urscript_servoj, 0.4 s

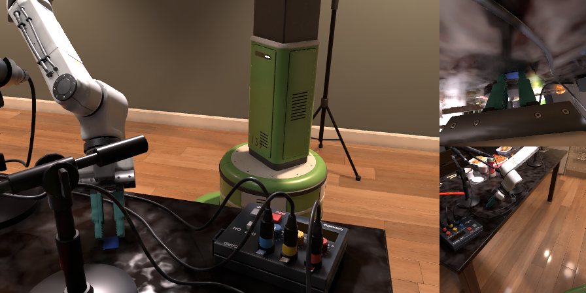R joints -18 88 -122 81 -131 26 -119, 669 539 18, 20 64 -74, -95 30 0, 23. Torso joints 389. Camera 797 1132 436, -45 -79 -42, -87 49 0
servoj([-0.3099, 1.5272, -2.1242, 1.4155, -2.2824, 0.4501, -2.0832])
rq_move(193)
set_torso([0.389])

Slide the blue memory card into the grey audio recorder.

servoj([-0.3013, 1.5559, -2.0950, 1.4411, -2.2072, 0.4926, -2.0475])
rq_move(255)
